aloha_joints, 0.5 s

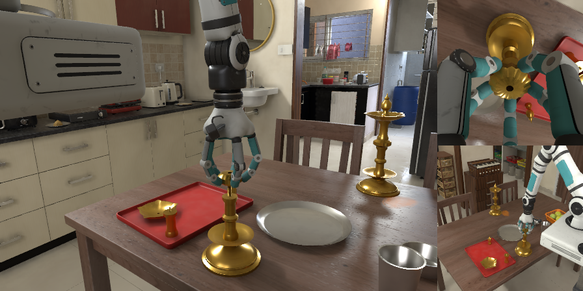R joints 11 38 128 1 14 -58, 440 -72 201, 0 0 -100, 70 72 1, 46, tips 0 -31 146, 28 -10 146, 18 24 145, -18 25 146, -29 -10 146. Torso joints 863. Base. Camera -119 -356 430, 85 47 -25, 48 -88 -3
[0.194, 0.659, 2.232, 0.023, 0.247, -1.017, 0.29, 0.000, -0.031, 0.146, 0.028, -0.010, 0.146, 0.018, 0.024, 0.145, -0.018, 0.025, 0.146, -0.029, -0.010, 0.146, 0.863, 0.000, 0.000, 0.000]

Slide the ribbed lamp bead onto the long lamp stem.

[0.193, 0.680, 2.225, 0.020, 0.234, -1.014, 0.20, 0.000, -0.022, 0.143, 0.020, -0.007, 0.143, 0.014, 0.017, 0.141, -0.013, 0.015, 0.141, -0.019, -0.007, 0.142, 0.862, 0.000, 0.000, 0.000]
